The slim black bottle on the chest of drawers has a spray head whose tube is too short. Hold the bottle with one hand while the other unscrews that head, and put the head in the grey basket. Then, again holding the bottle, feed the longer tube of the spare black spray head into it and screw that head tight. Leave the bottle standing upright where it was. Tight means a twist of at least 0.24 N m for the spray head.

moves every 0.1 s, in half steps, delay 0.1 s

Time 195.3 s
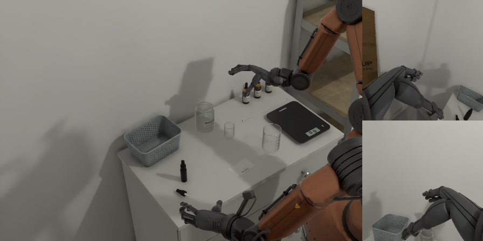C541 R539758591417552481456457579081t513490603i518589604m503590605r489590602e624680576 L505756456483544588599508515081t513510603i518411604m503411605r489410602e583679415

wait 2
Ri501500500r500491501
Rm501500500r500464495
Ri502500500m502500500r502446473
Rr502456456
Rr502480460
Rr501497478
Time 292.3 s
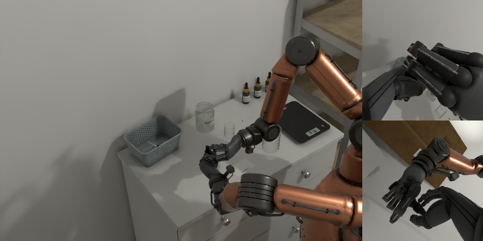C541 R511788537402513515483489402032t513517604i520561605m505562605r492533555e588713573 L518800549537500593593500463000t521446589i517466556m502470552r492471547e541743453

R500494500500488465500
R500494500500488465500r500500501
R499494501500488465500
R499494501499488463500
R499494501499488463500
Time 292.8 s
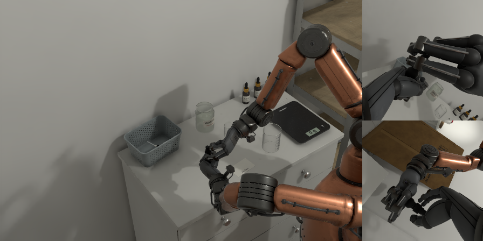C541 R511787537410543505491493401032t513517604i519561605m505562605r492533556e596704570 L518800549537500593593500463000t521446589i517466556m502470552r492471547e541743453

R497494500500488465500
R497494500500488465500
R497494500499488463500
R497496500499488463500
R499498499500488465500
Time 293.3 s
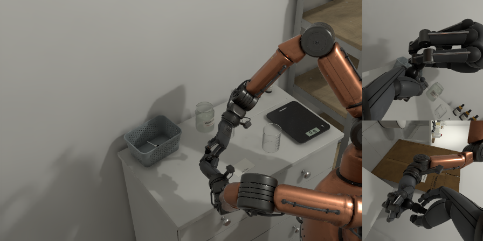C541 R511787537432573494502494400032t513517604i519561605m505562605r492533556e595702565 L518800549537500593593500463000t521446589i517466556m502470552r492471547e541743453

R500498500502488463500
R499496501502488463500
R497498500503486465500
R497500500505484466500
R497500500506484467500
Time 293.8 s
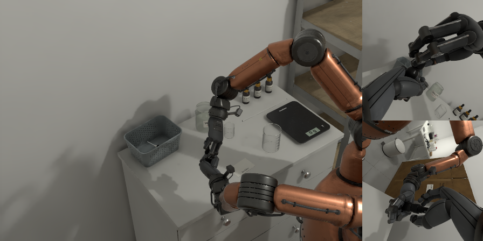C541 R511787536461591489514494401032t513517604i519561605m505562605r492533556e585706557 L518800549537500593593500463000t521446589i517466556m502470552r492471547e541743453

R496500499508482469500
R496502499508482469500
R496502499508482469500e448548470
R496502499506482467500e446554461
R496500499505476472500e445564459
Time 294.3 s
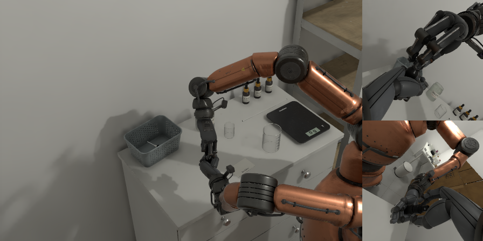C541 R511788536489599491527495404032t513517604i519561605m505562605r492533556e575714551 L518800549537500593593500463000t521446589i517466556m502470552r492471547e541743453

R497498497502444486500
R499498499499418499500e452586466
R500498500499442501500
hold
hold
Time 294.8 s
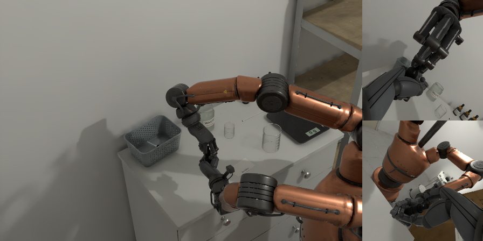C541 R511788536504600494568493427032t513517604i519561605m505562605r492533556e562733542 L518800549537500593593500463000t521446589i517466556m502470552r492471547e541743453

hold
R500500500t500505500i500497500m500496500
hold
Ri500497500m500496500
Rt500504500i500497500m500496500
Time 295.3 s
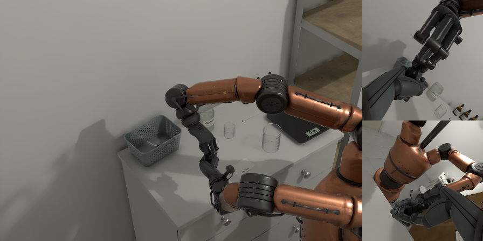C541 R511788536504600494568493427026t513520604i519559605m505559605r492533556e562733542 L518800549537500593593500463000t521446589i517466556m502470552r492471547e541743453

Rt500504500i500497500m500496500
Ri500497500m500496500
Rt500504500i500497500m500496500
Rt500502500i500497500m500496500
Rt500499500i500497501m500496501
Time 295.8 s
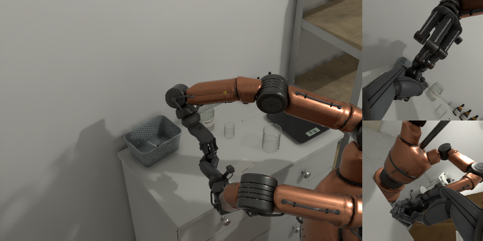C541 R511788536504600494568493427016t513525605i519554605m505553605r492533556e562733542 L518800549537500593593500463000t521446589i517466556m502470552r492471547e541743453

Ri500497500m500501500
Ri500496500
Rt500504499i500499500m500497499
Rt500510498i500496499m500494499r500501498
Rm500494498r500500497
R500500500500506500500t501511497i499495498m500494498
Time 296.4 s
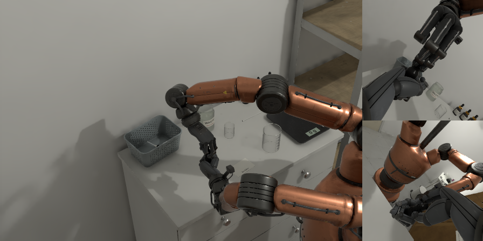C541 R511788536504600494568493427015t513525604i520552606m505551605r492534555e562733542 L518800549537500593593500463000t521446589i517466556m502470552r492471547e541743453

R500500500501544499500t501512496i499494498m500494497r500500498
R501500501503586497500t501513496m500494497r500500498
R504500501504604496500m500493497r500500498
R503500500505606494500r500500498
R501502499505606494500t502514496i498493498m499492497r500500498
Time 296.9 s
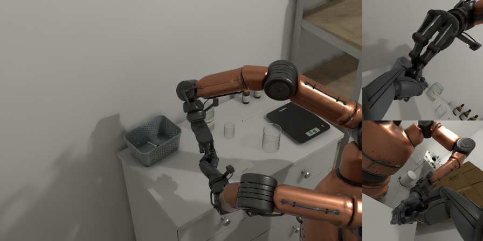C541 R511788536503600494511494401013t512526604i520552605m505551605r492534551e572715544 L518800549537500593593500463000t521446589i517466556m502470552r492471547e541743453

R501502499503606494500t502512496i499494498m499493497r500500498
R503502500503606494500r500500498
R503502500505604494500r500501498
R503502500505604494500t502514496m500493497
R501504499505606494500t503516495i498493498m500492497
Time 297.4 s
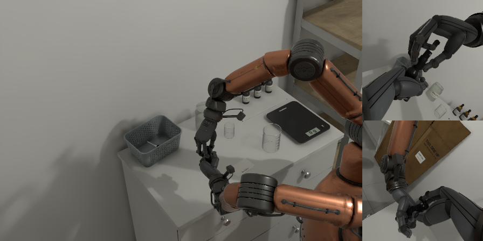C541 R511788536503600493428498430012t512526604i520551605m505551605r492534549e585700539 L518800549537500593593500463000t522446589i517466556m502470552r492471547e541743453

R501504499507606493500t503518494i498492497m500491496r500501499
R501504499505604491500
R501504499505596494500r500501499
R499502499507588496500
R499498499506566497500
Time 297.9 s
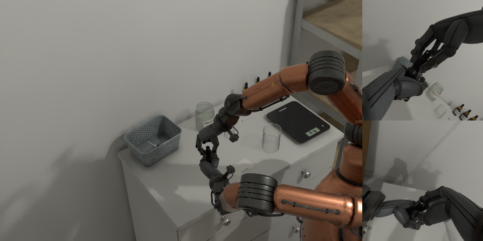C541 R511789536504600493405506529012t513527604i520552605m505551605r492536547e591702501 L518800549537499593593500463000t522446589i517466556m502470552r492471547e541744453

R500498497504530498500
hold
R500502503500500500500
hold
hold
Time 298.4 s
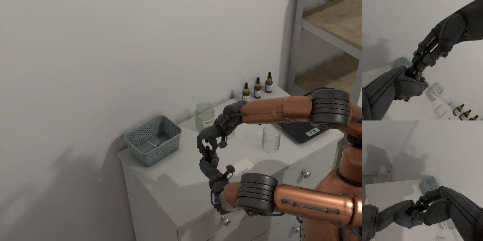C541 R511789536503600493413506550012t513527604i520552605m505551605r492536547e590707492 L518800549537500593593500463000t522446589i517466556m502470552r492471547e541743453

Rt501511497i499494498m500493497
Rt501508498i499495499m500495498
Rt500503499i500498499m500498499
Rt500499500i500501500m500501500
R501500499t500498500i500503500m500503500
Rt500496500i500505500m500505500
Rt500494500i499507500m500508500r500499504
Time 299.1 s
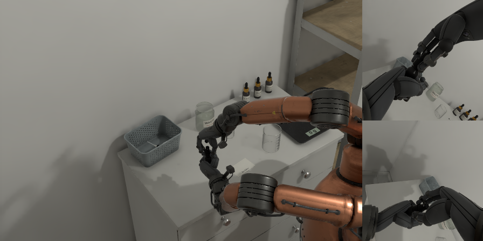C541 R511789536503600494413506549017t513524604i520554605m505553605r492536547e590707492 L518800549537500593593500463000t522446589i517466556m502470552r492471547e541743453

Rt500495500r500498505
Ri500503500r500498507
R500500500500494500500t500499500m501501500
R500502500499462501500r500500503e504448586
R501504501497428503500r500500502
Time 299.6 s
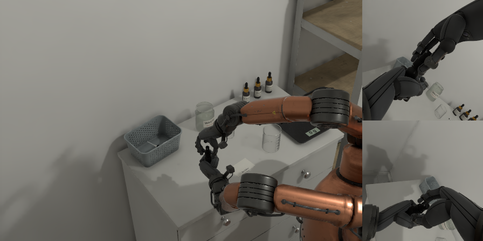C541 R511789536503600494412506548028t513519604i520560605m505560605r492534554e590707493 L518800549537500593593500463000t522446589i517466556m502470552r492471547e541743453

R503500503496410504500
R501496501496400504500
R499494499496394507500
R499496499495392509500
R500498500495392506500
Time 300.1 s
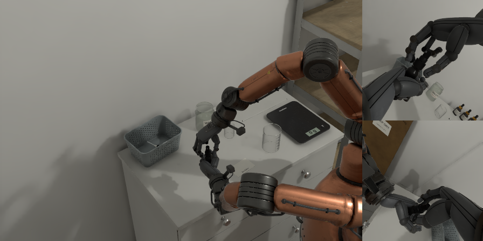C541 R511789536504600494406502467028t513519604i520560605m506560605r492534555e590696533 L518800549537500593593500463000t522446589i517466556m502470552r492471547e541743453

R501500501496392504500
R501500501496394504500
R501500501495394506500
R501500499495394506500
R501498499496394504500
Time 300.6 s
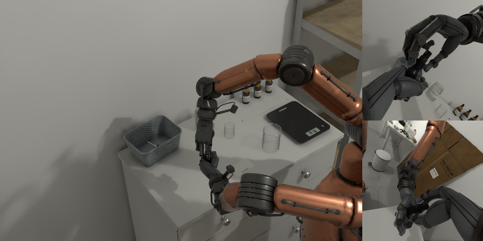C541 R511788536503600494490494401028t513519604i520560605m506560605r492534555e573715545 L518800549537500593593500463000t522446589i517466556m502470552r492471547e541743453

R501498499496394504500
R499498499496396504500
R499498499497424503500
R501498499499466501500
hold
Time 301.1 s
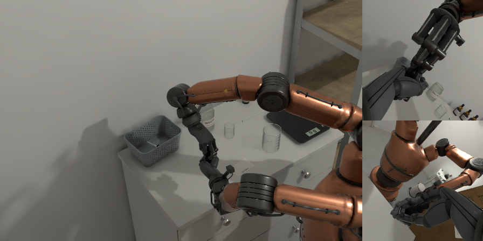C541 R511789536504600494568493427028t513519604i520560605m506560605r492534555e562733542 L518800549537500593593500463000t522446589i517466556m502470552r492471547e541743453

hold
R500498500t500501500m500499500
Rt500505500i500496500m500495500 L500500500
hold
Rt500505500i500496500m500495500
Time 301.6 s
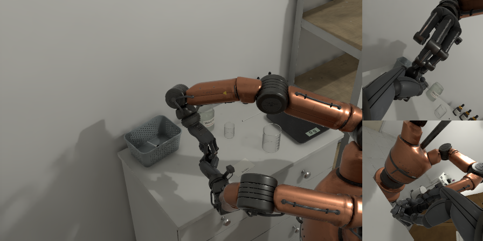C541 R511788536503600494569493428024t513521604i520558605m506557605r492534555e562733542 L518800549537500593593500463000t522446589i517466556m502470552r492471547e541743453

Rt500504500i500496500m500495500
Rt500504500i500496500m500495500
Rt500499500i500496500m500495500
Ri500496500m499500500
Rt500503499i499500500m499498499
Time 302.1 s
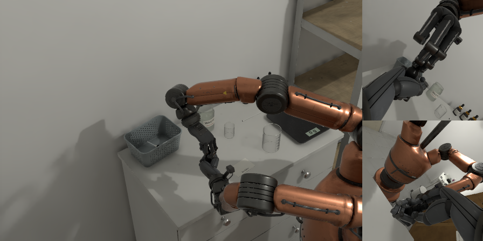C541 R511788536503600494569493428016t513523605i520553605m506552606r492534555e562733542 L518800549537500593593500463000t522446589i517466556m502470552r492471547e541743453

Rt500511497i499498499m499496498r500500499
Rt501517495i499495498m500492497r500500497
R500500500501528499500t501514496m500493497
R501500499503572497500
R503500500504598496500i499494498r500500498
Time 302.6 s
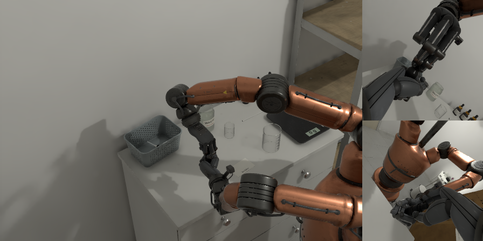C541 R511789536504600494556493417013t512526604i520552605m505551605r492534553e565727543 L518800549537500593593500463000t522446589i517466556m502470552r492471547e541743453

R504500501504606496500t502513496r500500498e557410515
R503500500504606496500t502514496i499494498m500493497r500500498
R501502499503606494500t502515495r500500498
R501502499503606494500t503517495i499493498m500492497r500500498
R503502500505606494500t503518494i498492498r500500498
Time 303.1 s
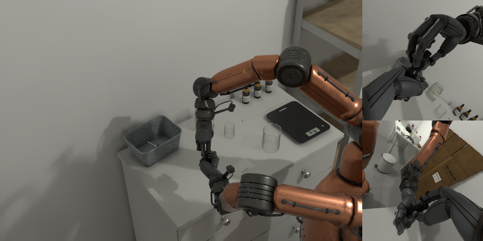C541 R511789536503600493459495409013t512526604i520552605m506551605r492534550e581705543 L518800549537500593593500463000t522446589i517466556m502470552r492471547e541743453

R503502500505604494500r500501498
R501502499505606494500m499491496
R501504499505606494500
R501506499504604493500
R501506499504600493500r500501499
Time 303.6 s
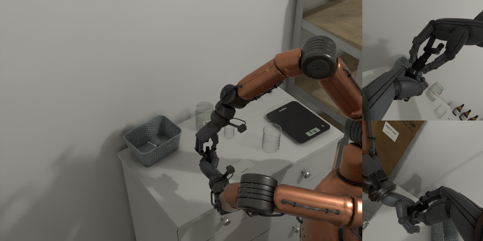C541 R511789536503600493403502476012t512527604i519552605m505551605r492535548e591695532 L518800549537500593593500463000t522446589i517466556m502470552r492471547e541744453

R500502497505592494500
R498498496507576496500
R498498496506544497500
R499500499
R500502503501502499500
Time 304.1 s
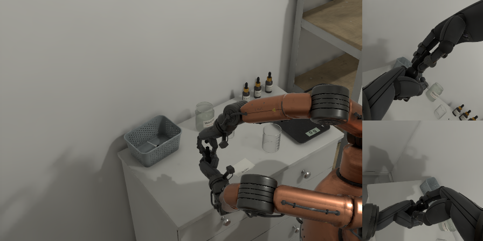C541 R511789536503600493413506549012t512527604i519552605m505551605r492536547e590707492 L518800549537499593593500463000t522446589i517466556m502470552r492471547e541743453

hold
hold
Rt502512497i499494498m500494498
Rt501504499i500498499m500498499
Rt500499500i500501500m500501500
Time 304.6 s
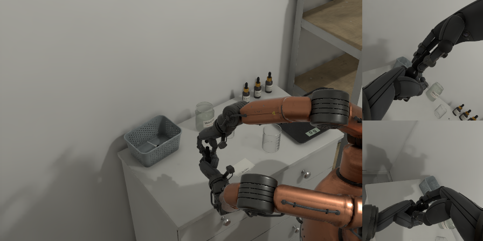C541 R511789536503600494413506550013t513526604i519552605m505551605r492536547e590708492 L518800549537500593593500463000t522446589i517466556m502470552r492471547e541743453

Rt500497500i500504500m500503500
Rt500495500i500506500m500506500
Rt500494500i500506500m500508500r500499504
Rt500496500m500506500
Rm500502500r500499505
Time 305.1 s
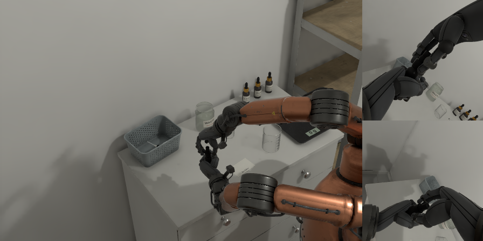C541 R511790536504600494413506549026t512520604i520559605m505558605r492535549e590708492 L518800549537500593593500463000t522446589i517466556m502470552r492471547e541743453

R500500500500492500500r500499505
R501502499499460501500e506442593
R503504500497428503500r500500503
R503500503496410504500
R500496503495400506500
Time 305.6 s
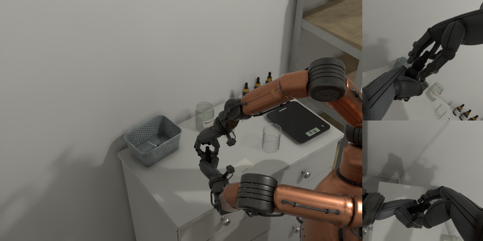C541 R511790536505600494401505514028t512519604i520560605m505559605r492534555e591698511 L518800549537500593593500463000t522446589i517466556m502470552r492471547e541743453

R499492499495394509500
R499496499495394509500
R500498500495394506500
R501500501496392504500
R501500501496394504500
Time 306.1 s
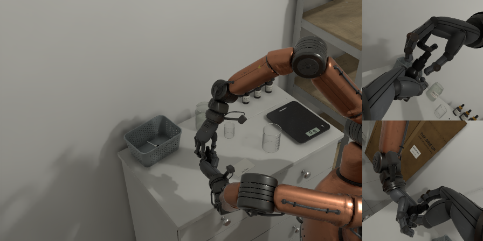C541 R511789536503600494434498425028t512519604i520560605m505559605r492534555e585700541 L518800549537500593593500463000t522446589i517466556m502470552r492471547e541743453

R501500499496394504500
R501500499495394506500
R500500500495394506500
R500498500496394504500
R501498499496396504500
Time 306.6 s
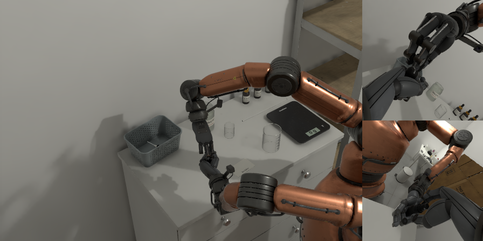C541 R511789537503600494530493405028t512519604i520560605m505559605r492534555e569719546 L518800549537500593593500463000t522446589i517466556m502470552r492471547e541743453

R501498499497424503500
R501496499499466501500
hold
hold
R499500499
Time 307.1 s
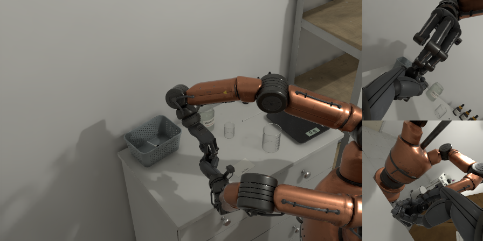C541 R511789537503600494569493428028t512519604i520560605m505559605r492534555e562733543 L518800549537500593593500463000t522446589i517466556m502470552r492471547e541743453

hold
Rt500505500i500495500m500495500
hold
Rt500505500i500495500m500495500
Rt500504500i500495500m500495500
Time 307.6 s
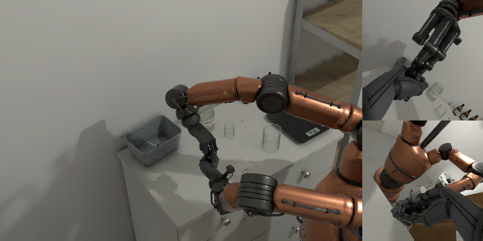C541 R511789536503600494568493427020t512523604i520556605m505555605r492534555e562733543 L518800549537500593593500463000t522446589i517466556m502470552r492471547e541743453

Rt500504500i500495500m500495500
Rt500499500i500495500m500499500
Rt500502499i500499499m500498499
Rt501510497i499496498m500495497r500500499
Rt502517495i499494498m499492497r500500497
Rt501514496m499494497
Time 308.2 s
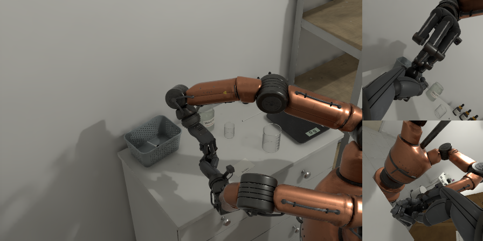C541 R511789536504600494568493427014t513526604i520552605m505552605r492534554e562733543 L518800549537500593593500463000t522446589i517466556m502470552r492471547e541743453

R501498501500510500500
R503500500501548499500i499494498m500493497r500500498
R503500500504586496500r500500498
R503500500505602494500t502513496i499494498r500500498
R503500500504604496500t502514495i499494498r500500498
